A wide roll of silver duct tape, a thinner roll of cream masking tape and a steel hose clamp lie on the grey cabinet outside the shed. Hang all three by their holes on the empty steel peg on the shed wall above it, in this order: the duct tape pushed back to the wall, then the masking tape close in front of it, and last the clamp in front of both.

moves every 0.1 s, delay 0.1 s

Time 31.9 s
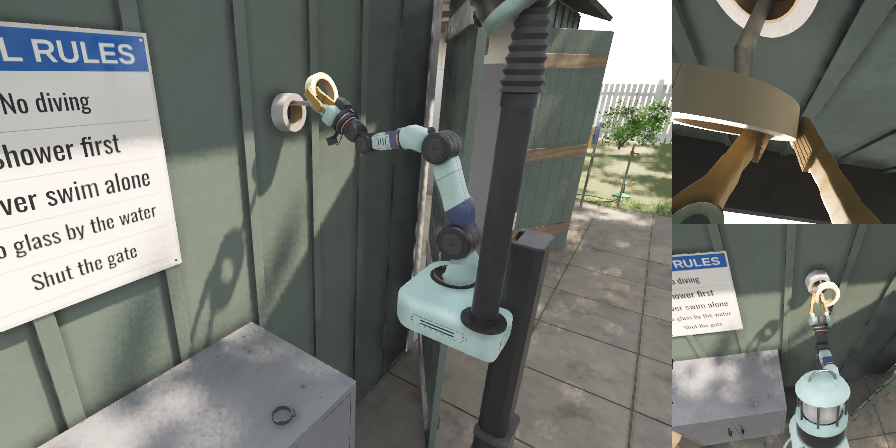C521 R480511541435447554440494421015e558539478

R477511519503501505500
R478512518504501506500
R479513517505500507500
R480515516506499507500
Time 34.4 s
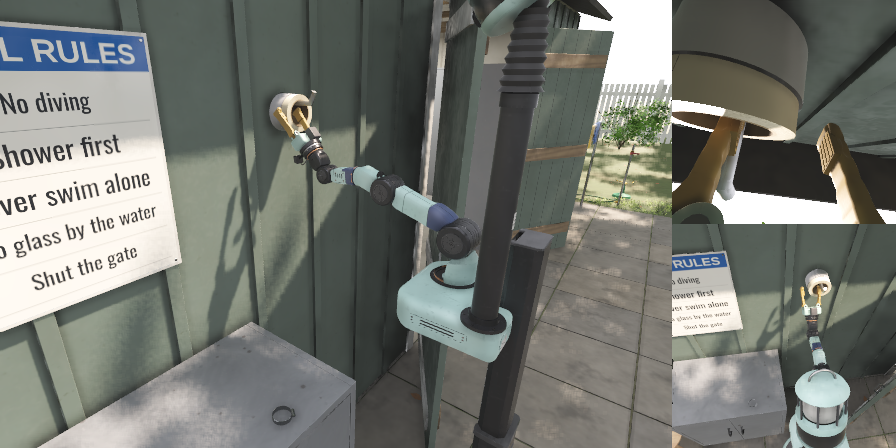C521 R462525555446428544442494419070e534570497

R503505499501500499500
R506509496
R510513493
R514516489
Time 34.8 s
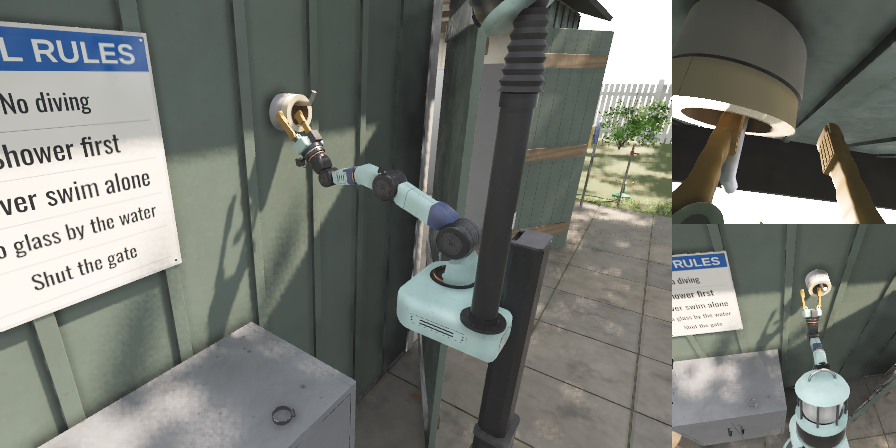C521 R464529553445428543442495419070e536564496

R515517486500499500500
R514521482499499498500
R510527478499498495500
R502535473499496491500
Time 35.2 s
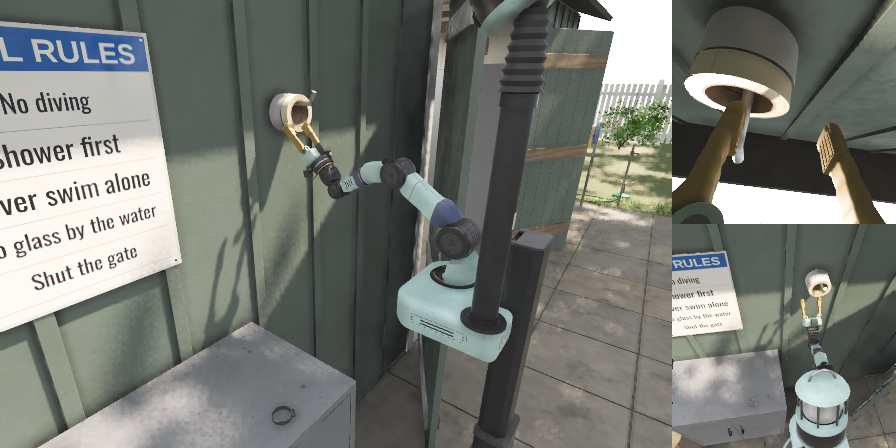C521 R470538546442431543443496418070e540556492

R495542469498494488500
R490545468498492486500
R487546468498491485500
R486547467497491485500
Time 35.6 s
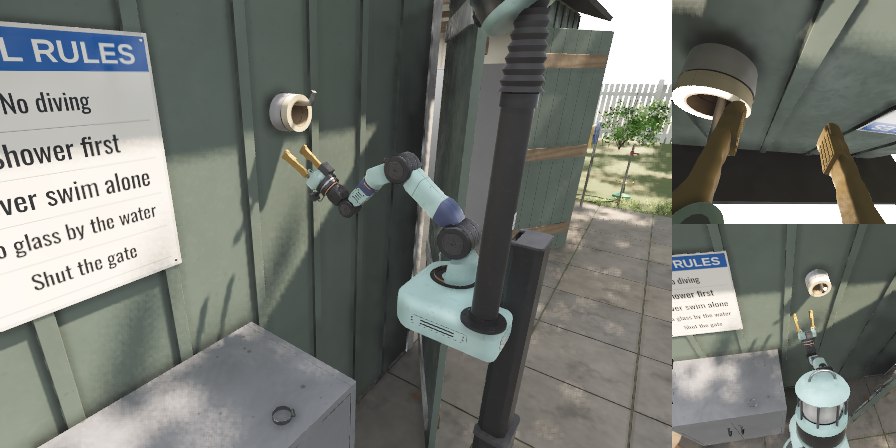C521 R467556532426445538452504412070e541553489

R487547467497491485500
R488547466497491484500
R488547465498491484500
R489547465498490484500
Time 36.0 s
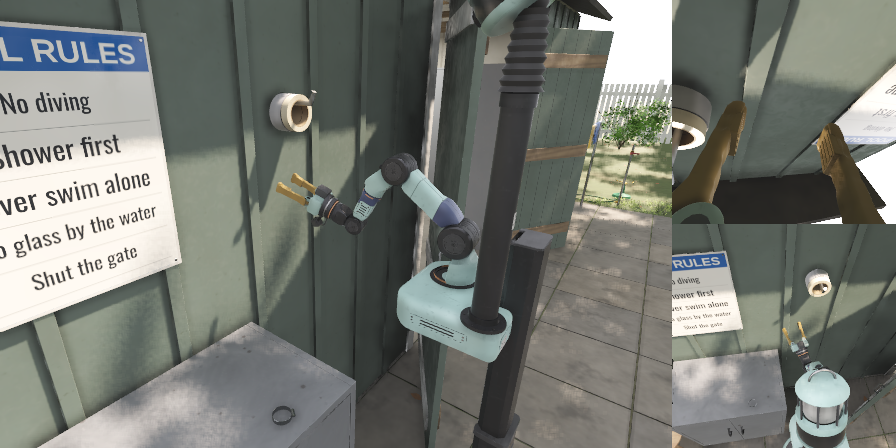C521 R462576518412464530464510407070e538554486

R490547465497490485500
R492546465497490485500
R493547465498490484500
R494546465499490484500
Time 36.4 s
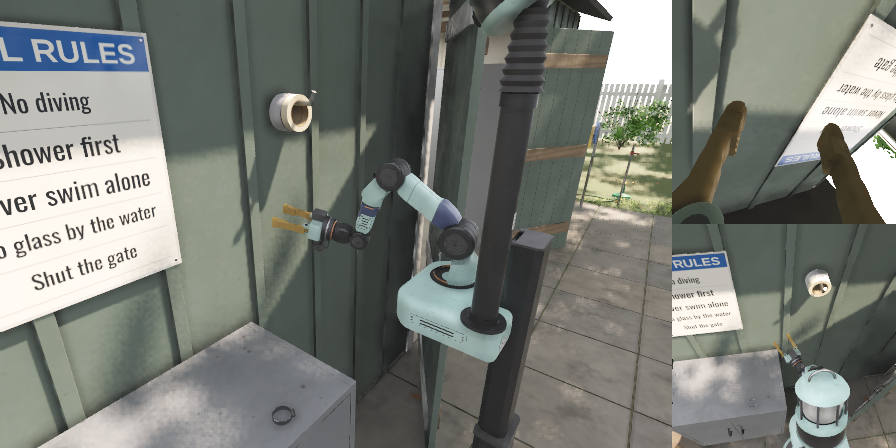C521 R459596503403486518480513403070e534557484

R496546464498490485500
R497546464498490485500
R498546464498490485500
R500546464499490485500
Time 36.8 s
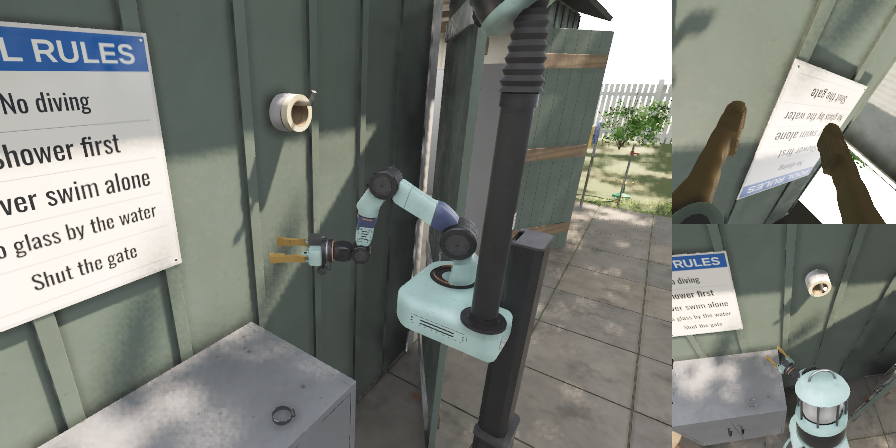C521 R458616488400507504497513401070e529562481

R502545464499490485500
R503545464499490485500
R504545464499490485500
R506545464499490485500
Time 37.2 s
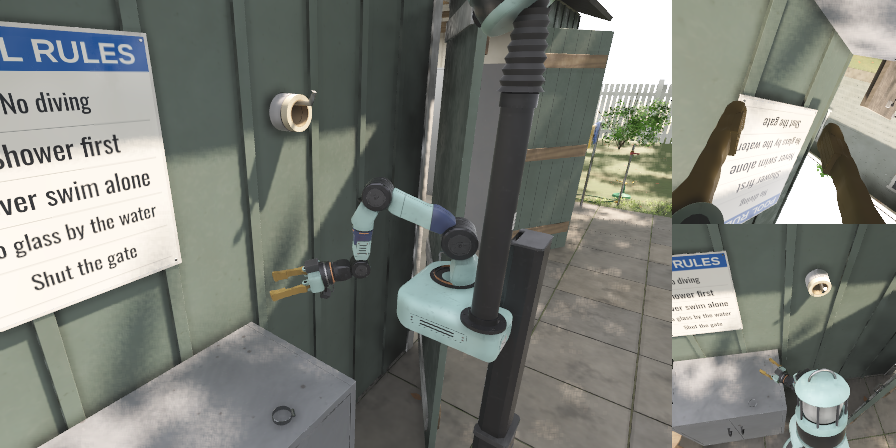C521 R459635472404528490513511401070e525568476

R507545465499490486500
R508545465500490486500
R509545465500490486500
R510544465500490486500
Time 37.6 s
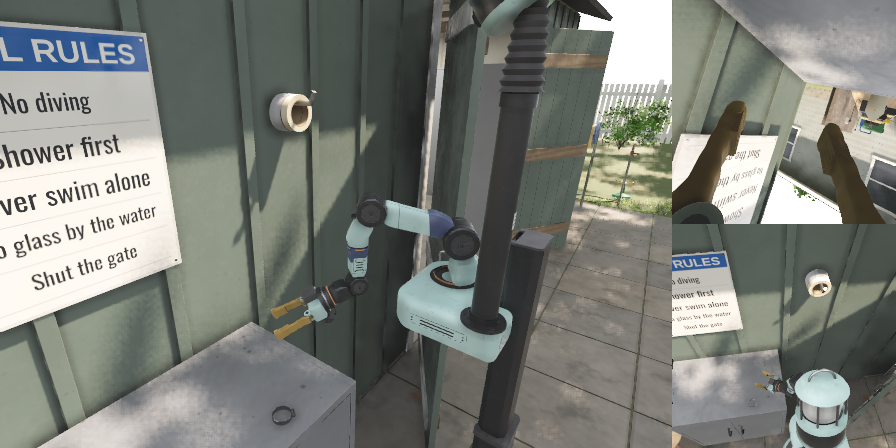C521 R462654457414546477529506404070e521577470

R511544466501491486500
R512545467502491487500
R512546468502491488500
R510546472502492489500
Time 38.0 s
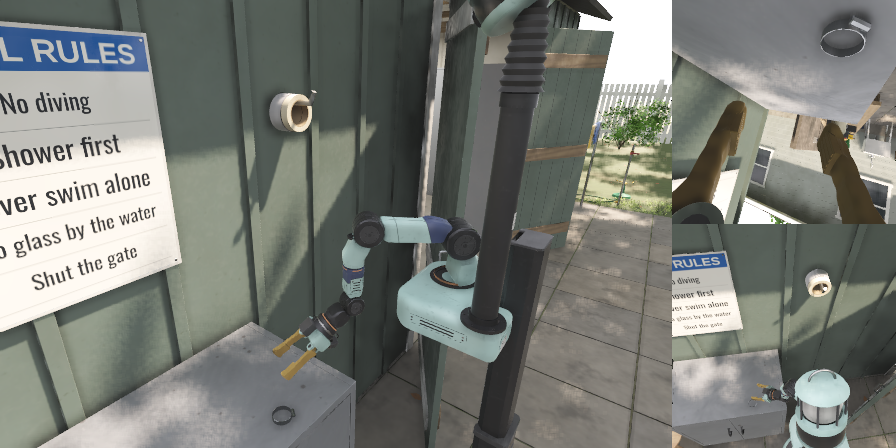C521 R467674443428561468542502409070e519588462

R508544477501494491500
R504535486501496494500
R501523494
R499510498
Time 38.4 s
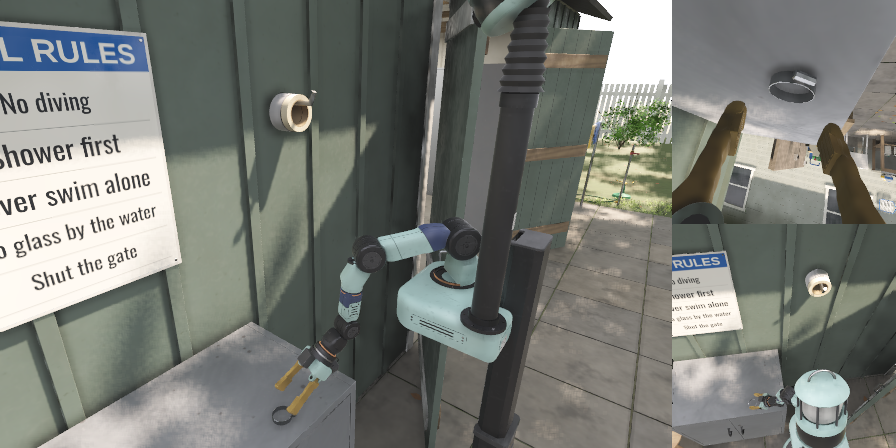C521 R469689436436568465547500412070e520600458

R500503500
hold
hold
hold
R497504499
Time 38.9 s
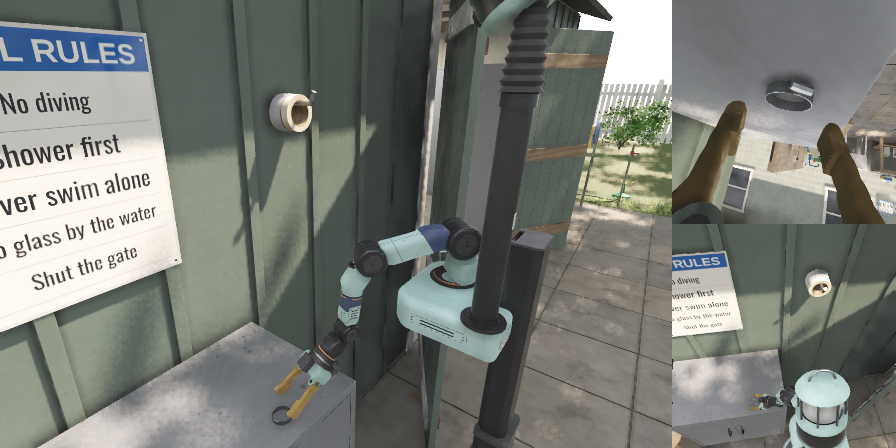C521 R469690436436568465547500412070e520600458

R494508497
R493512496
R492513496
R493511496
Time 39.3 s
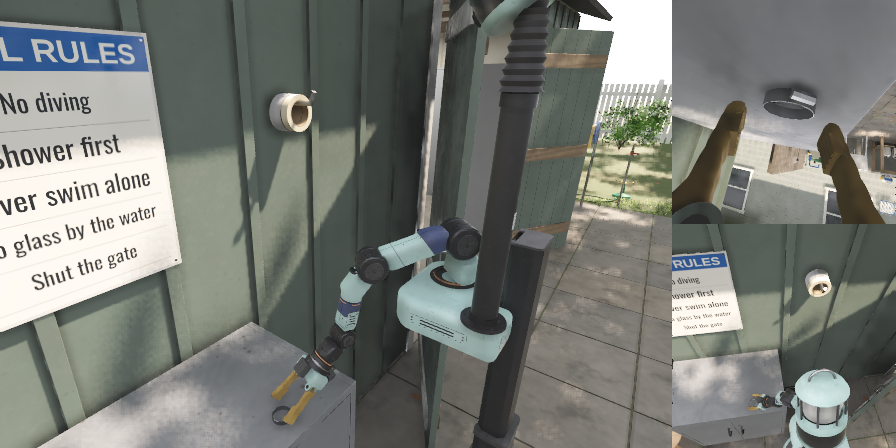C521 R466695434436568465547500412070e522607458

R495508497
R497504499
hold
hold
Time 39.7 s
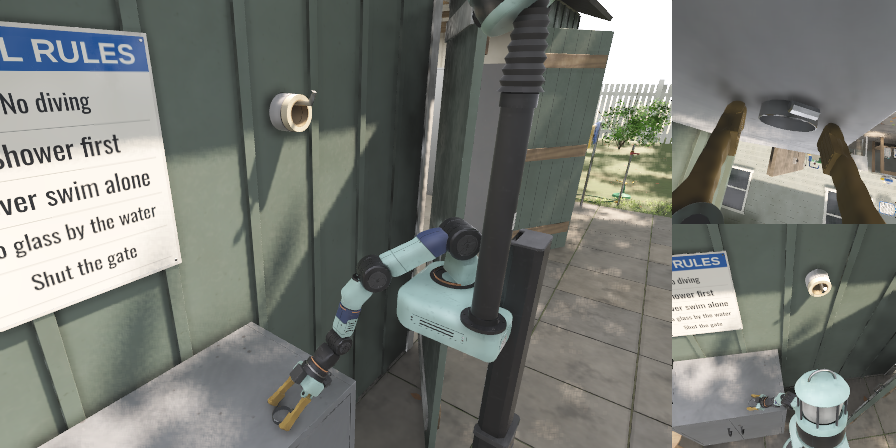C521 R464697433436568465547500412070e523610457

hold
R500500500500500500460
R500500500500500500460
R500500500500500500460
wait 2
R501500501500500500460
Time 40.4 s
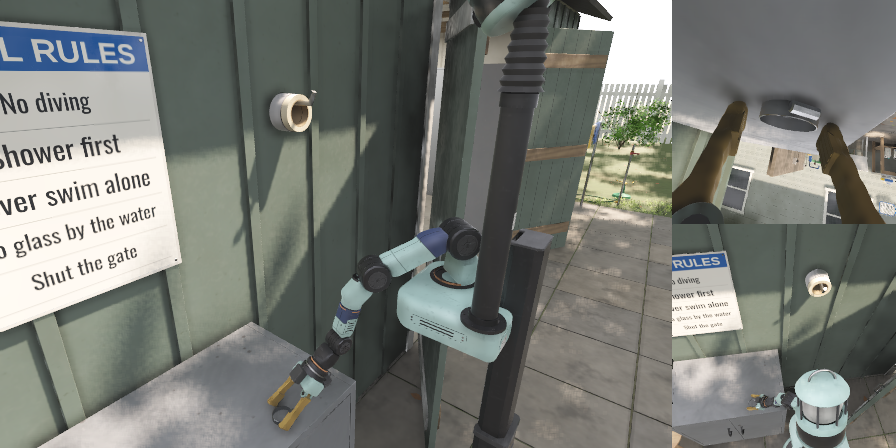C521 R464697433436568465547500412050e523610457

R501500501500500500490
R500500500500500500490
R500500500500500500490
hold
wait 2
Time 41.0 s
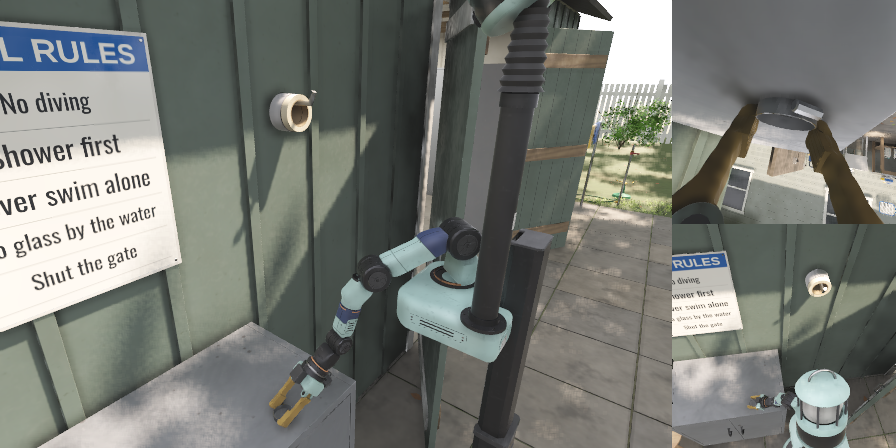C521 R464697433436568465547500412046e523610457

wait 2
R501494500
R502486501
R504476504
R504466507500501500500
R501456512501504501500
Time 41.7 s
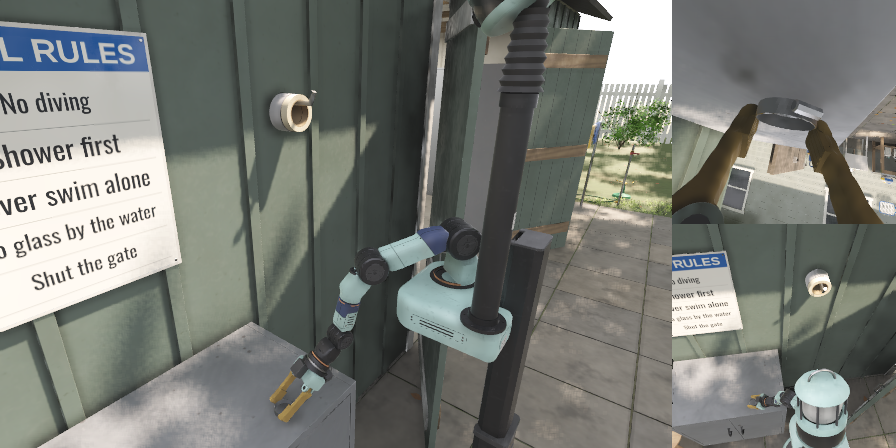C521 R465689435436568466547500412046e520598458

R497450517502507501500
R493448520502509501500
R491447522502510502500
R490447524502510503500
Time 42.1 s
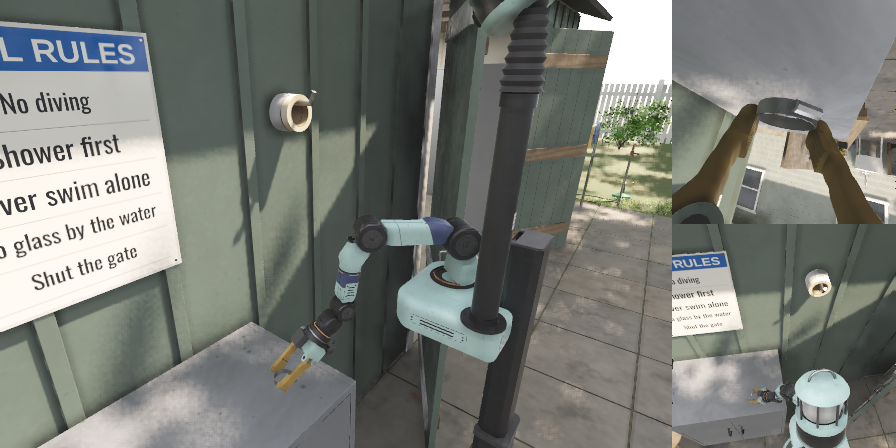C521 R464668442432568474538503407046e521577459

R491448525502509503500
R492448525502509503500
R492447525502509504500
R493447525502509505500
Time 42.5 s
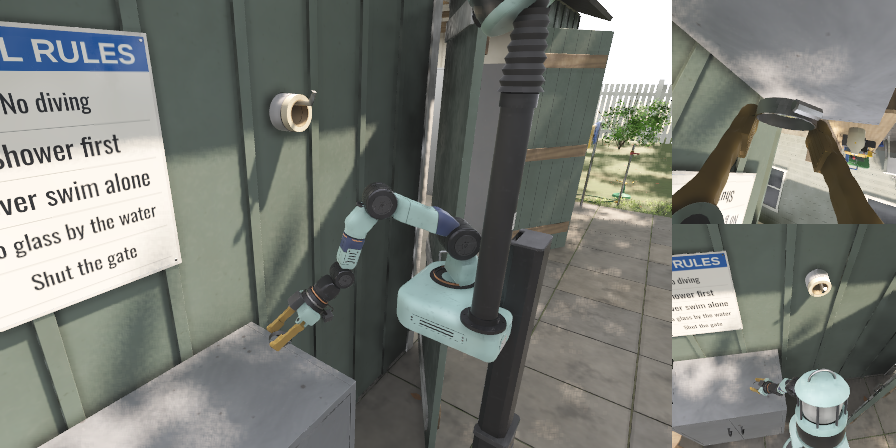C521 R460646452426566485525507403046e528560463

R494447525501508505500
R496447525501507506500
R497447526501507506500
R498447526501508506500
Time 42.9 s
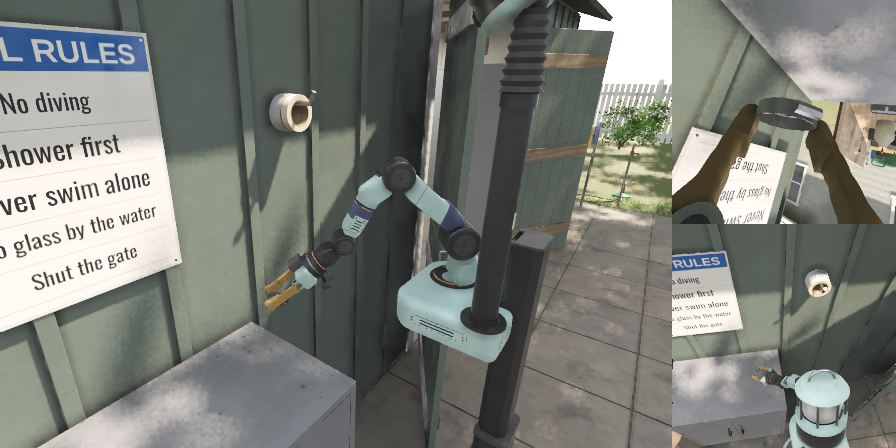C521 R458624462421561495514510401046e539548466

R499446526502508506500
R501446526502507507500
R502446526501507507500
R503447527501507507500
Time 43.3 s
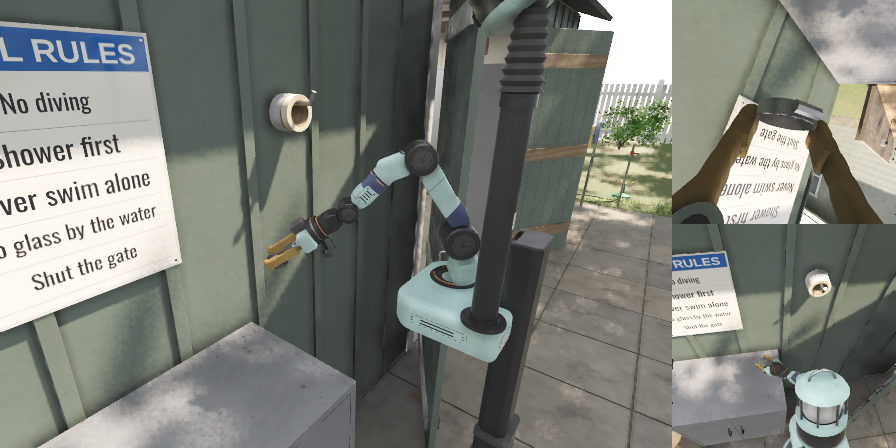C521 R459602473416554504503512401046e552540467

R505447527502507507500
R507447528502507507500
R508446528502508507500
R510447528502508507500
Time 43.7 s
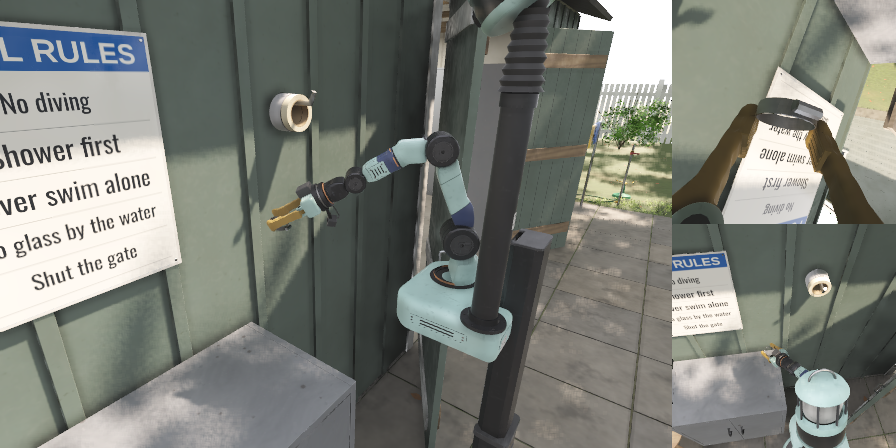C521 R461580483412545514492514401046e562537468

R512447528502508507500
R513447529503508508500
R514448529503508508500
R515449529503508508500
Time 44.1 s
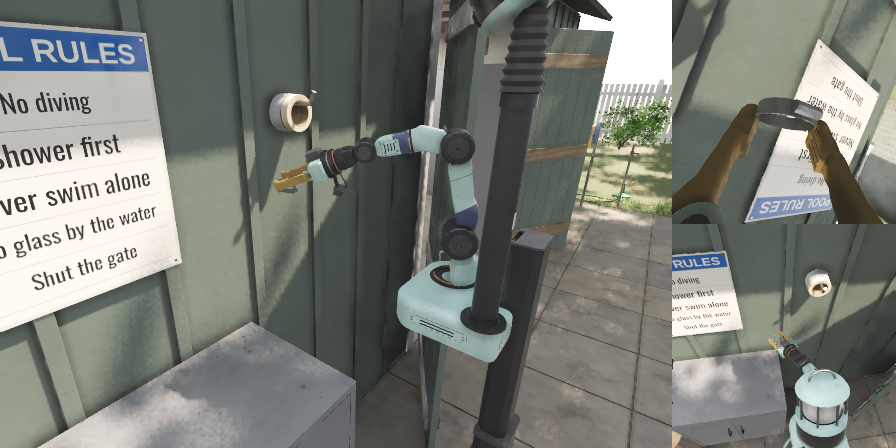C521 R466558494410536525480515403046e569536467

R516449529502509508500
R516449529502509509500
R517450530503509509500
R518451531503510510500
